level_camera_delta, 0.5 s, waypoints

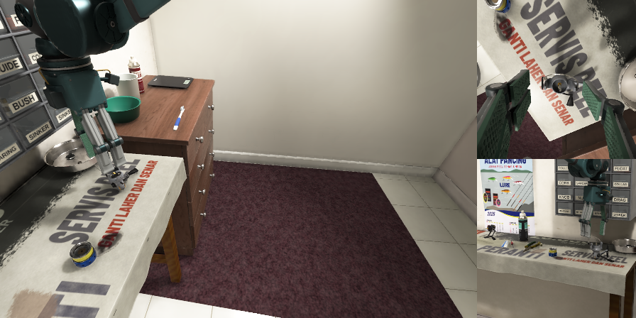R -328 363 481, 5 100 -4, -82 6 57, 87. Camera 495, 3 59 80, 100 -6 0

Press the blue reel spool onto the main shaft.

R528485405464504531477
